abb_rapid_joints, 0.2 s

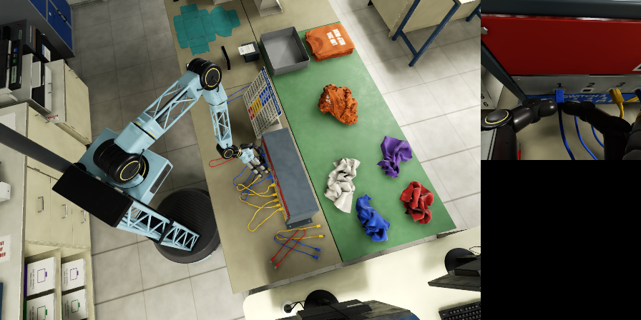R joints 10 83 -19 114 17 -54 120, 559 -381 112, 47 -58 -67, -77 -64 1, 7, tips 0 -18 158, 30 127 155, 0 12 160, -30 126 155. Torso joints 866. Camera -26 -639 1659, 30 22 -93, 48 -88 -5
MoveAbsJ [9.5,83.0,-18.9,114.4,16.6,-54.4,120.2], vmax, fine, tool0;
g_MoveTo 6.7;
Set_thumb [0.0,-17.7,158.2];
Set_index [30.3,126.5,155.2];
Set_middle [0.0,12.3,160.3];
Set_ring [-30.3,126.4,155.0];
Set_torso [865.9];

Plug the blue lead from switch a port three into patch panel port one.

MoveAbsJ [9.0,82.9,-19.2,114.8,16.7,-54.4,120.9], vmax, fine, tool0;
g_MoveTo 8.4;
Set_thumb [0.0,-18.5,158.1];
Set_index [30.3,126.1,155.5];
Set_middle [0.0,12.8,160.8];
Set_torso [864.2];
